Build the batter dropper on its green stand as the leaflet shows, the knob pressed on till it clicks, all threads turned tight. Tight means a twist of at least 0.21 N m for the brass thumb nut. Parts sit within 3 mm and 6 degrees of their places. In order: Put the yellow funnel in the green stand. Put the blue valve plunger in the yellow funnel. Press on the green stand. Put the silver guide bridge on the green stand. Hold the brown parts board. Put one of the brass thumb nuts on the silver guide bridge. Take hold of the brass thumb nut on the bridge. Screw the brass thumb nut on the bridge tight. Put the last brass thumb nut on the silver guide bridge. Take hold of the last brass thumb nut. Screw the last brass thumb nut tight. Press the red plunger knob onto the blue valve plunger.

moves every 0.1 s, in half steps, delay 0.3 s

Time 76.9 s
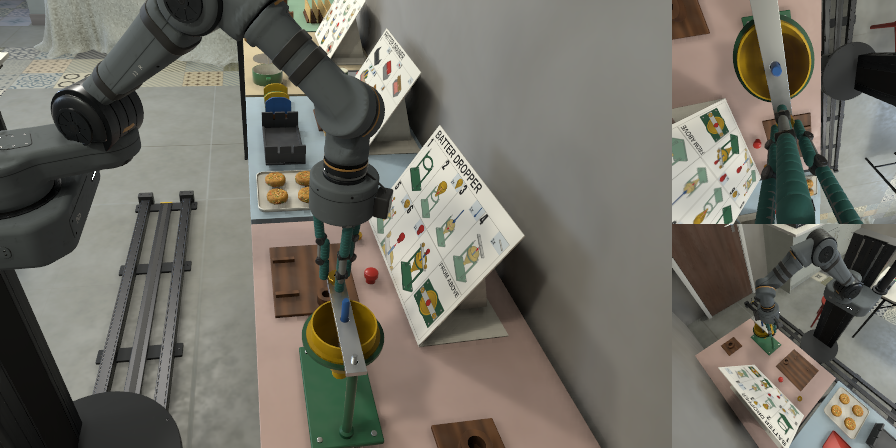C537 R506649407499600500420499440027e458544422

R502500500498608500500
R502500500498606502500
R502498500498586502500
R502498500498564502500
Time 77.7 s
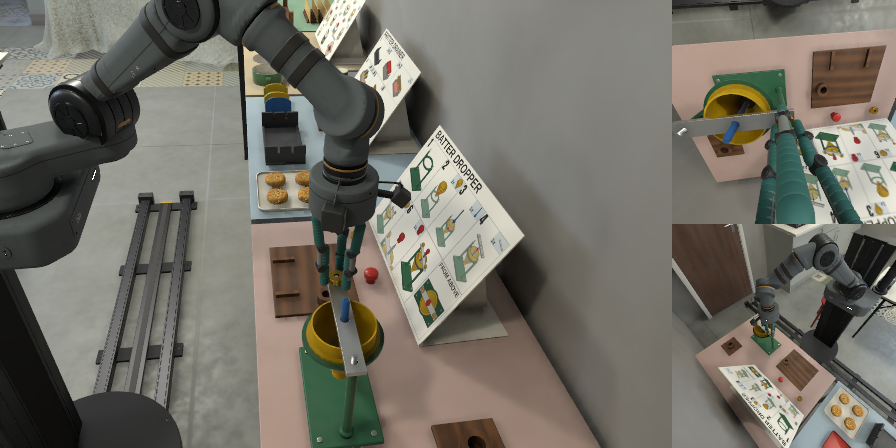C537 R506649407499600501430499571027e457547424

R502498500500514500500
R502498500498514500500
R502498500500514500500
R502498500500512500500
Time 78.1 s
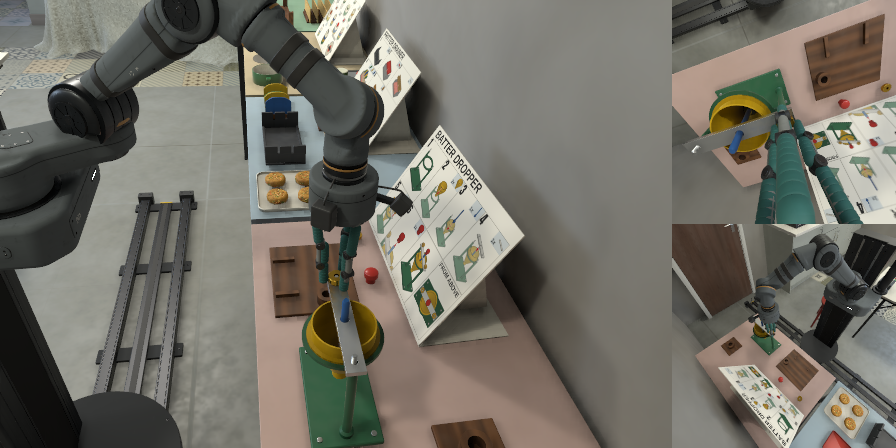C537 R506649407499600501447499585027e457547425

R502498500500512500500
R502498500500514500500
R502498500500512500500
hold
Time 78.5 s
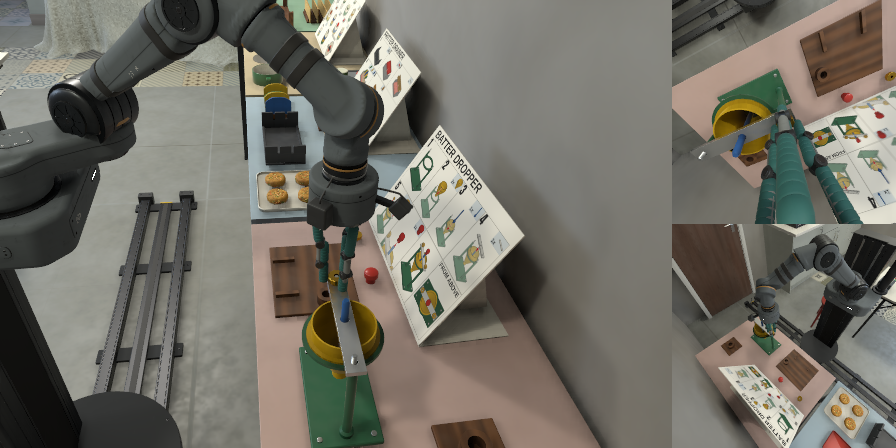C537 R506649407499600500455499589027e457548425

R502498500500504500500
R502498500500506500500
R502498500500506500500
R502498500500506500500
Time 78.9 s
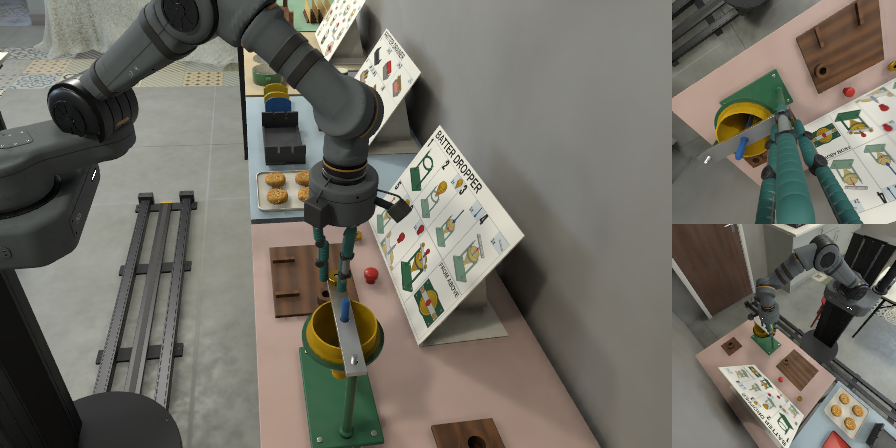C537 R506649407499600500461499592027e457548425

R502498500500506500500
R502498500500506500500
R502498500500506500500
R500500500500500500500
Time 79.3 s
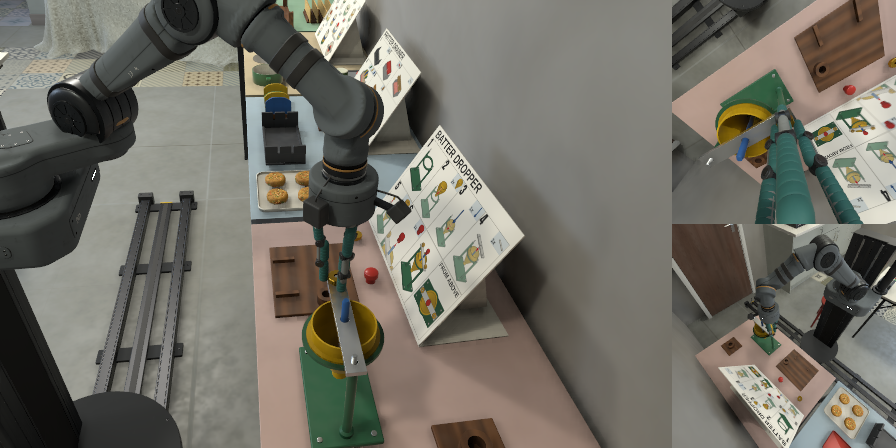C537 R506649407499600501465499594027e457548425

hold
hold
hold
hold
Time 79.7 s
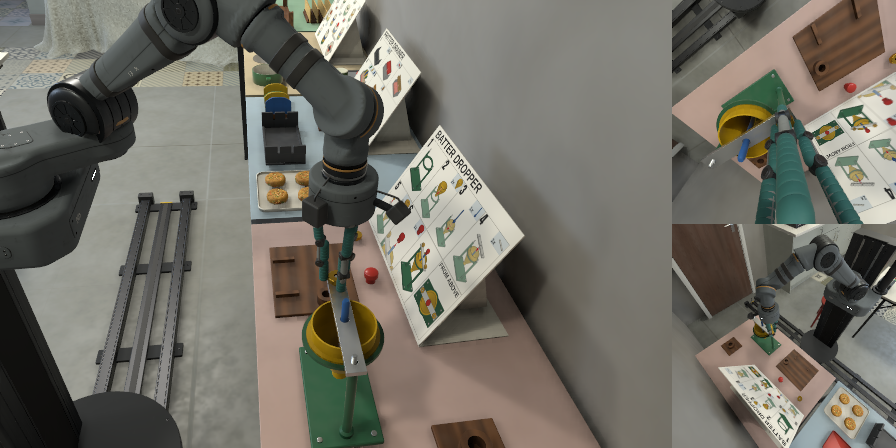C537 R506649407499600500466499594027e456548425

R500500500500498500517
hold
hold
hold
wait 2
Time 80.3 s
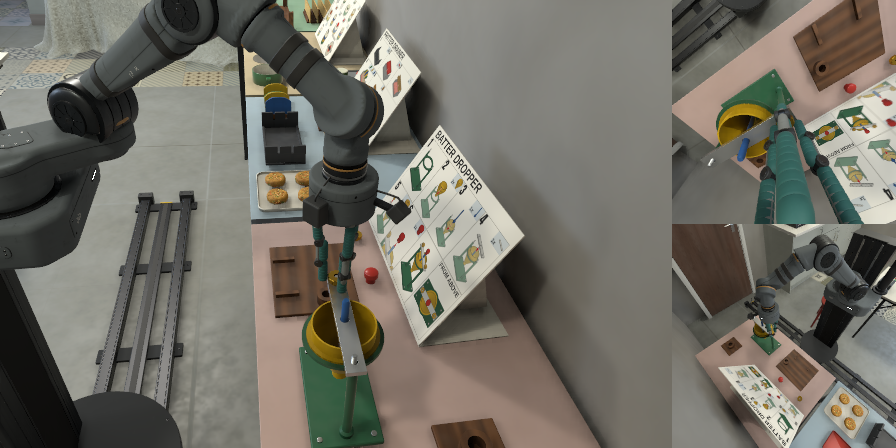C537 R506649407500600500466499594039e456548425

R500486500
R500470502
R502456508500492500500
R503454522500482500500
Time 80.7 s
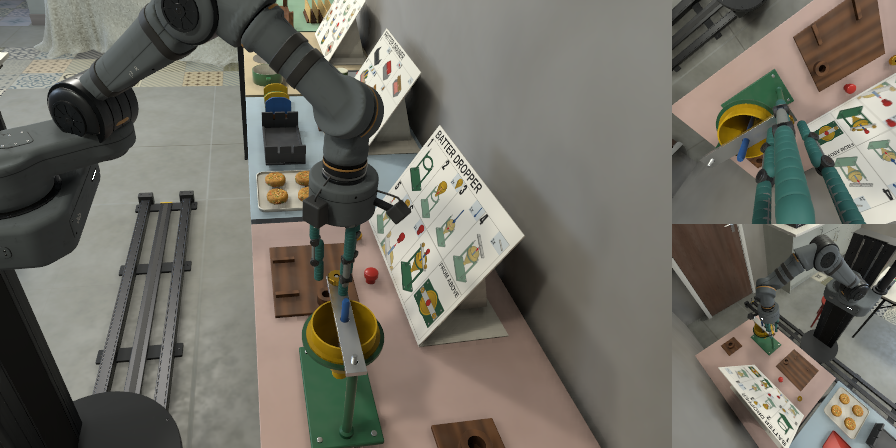C537 R506649407499600500466499594044e456548425

R507468544500462500500
R510486567500442500500
R513508591500430502500
R516526609500426500500
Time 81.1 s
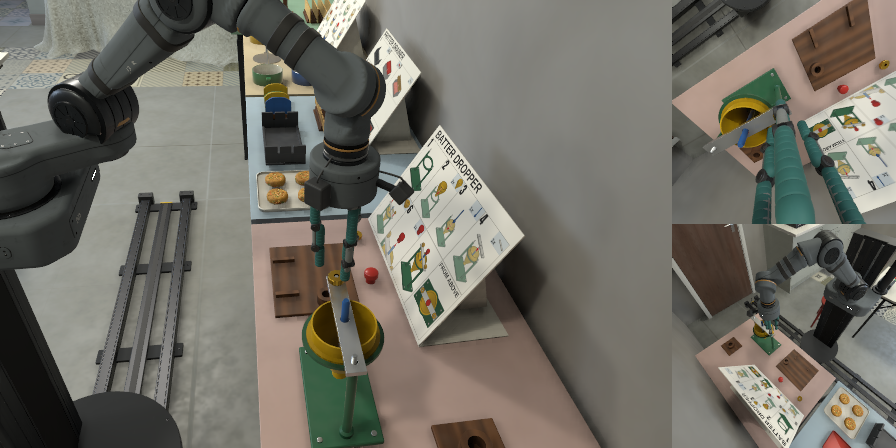C537 R506641409500600500460500592044e454544427

R517538617500432500500
R517544617502440500500
R518546613502438500500
R518548611502432498500
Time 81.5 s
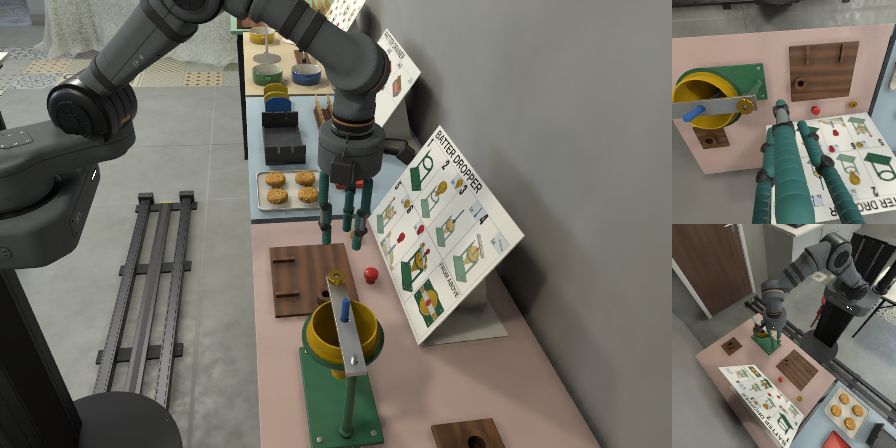C537 R509641427499600500422500562044e455544436

R518548613502430498500
R517550615502434498500
R520552611502438498500
R518556609502442498500
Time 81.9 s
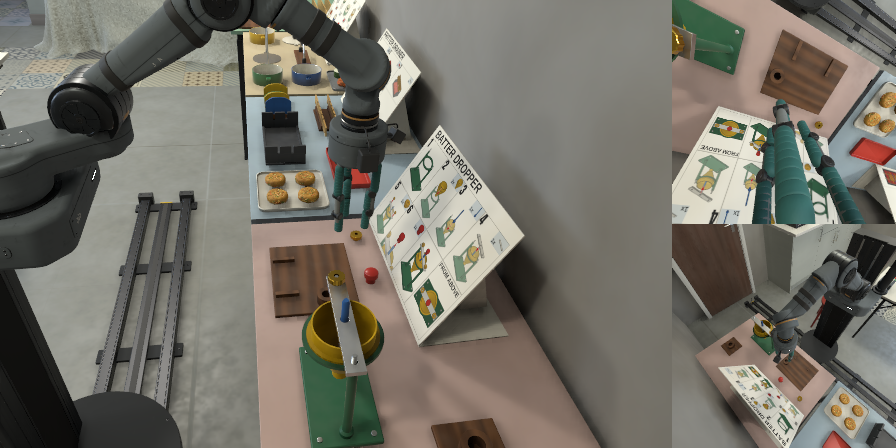C537 R513652455499600500401499512044e462553452

R518560605502438498500
R518564601502432498500
R517570587504432498500
R514572571504442498500
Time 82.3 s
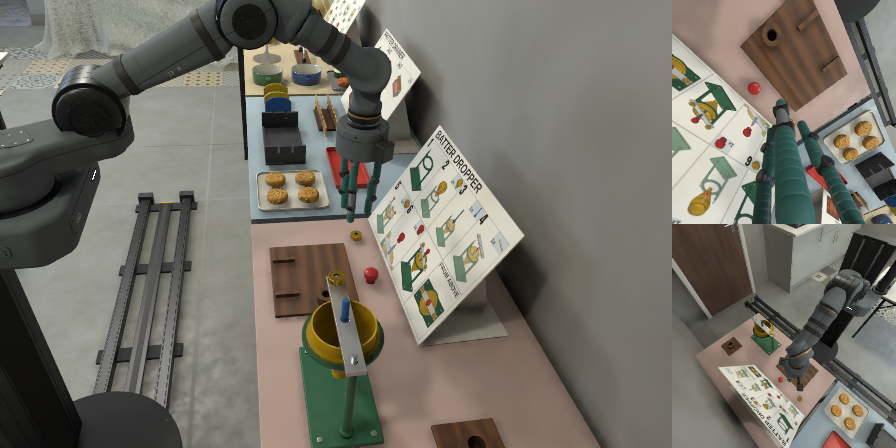C537 R516663476498600499404498471044e466562462

R511568545504460498500
R509558523502480498500
R508544506502494498500
R504530500
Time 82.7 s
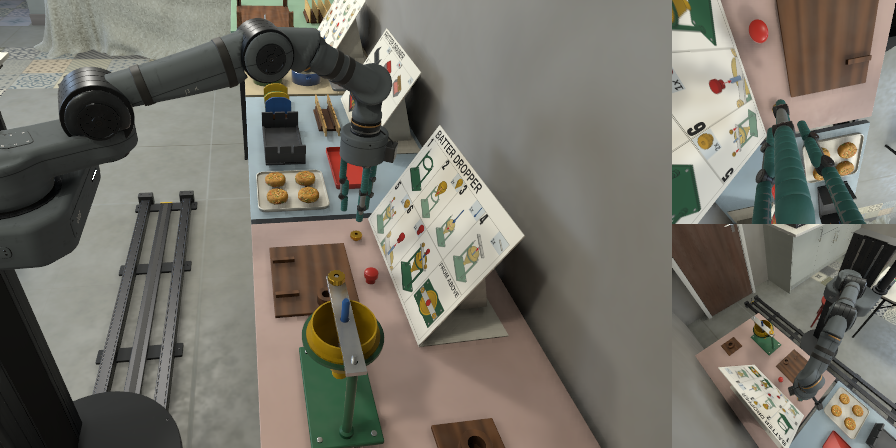C537 R519677495498600499429498430044e470581472

R504514498502500498500
R502504500
hold
hold
